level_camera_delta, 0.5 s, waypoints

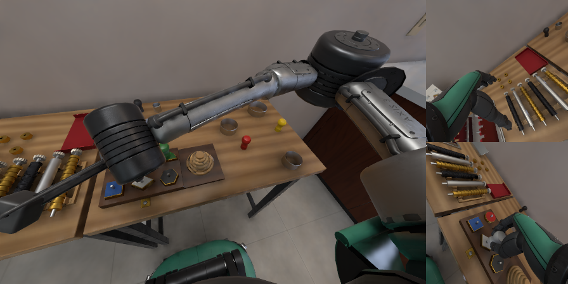R -164 312 153, 0 100 0, -71 0 70, 12, tips 15 34 124, 23 60 125, 6 61 125, -10 43 56, -22 42 51. L -543 169 108, 0 100 0, 26 0 -96, 96, tips 15 12 123, 21 -106 124, 4 -106 125, -13 -107 122, -28 -104 102. Base. Camera 397, 4 77 63, 100 -6 0

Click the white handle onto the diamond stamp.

R500518502500500500488t501509497i499495498m500494498r500500500l501499501 L499501501500500500500 B500500500
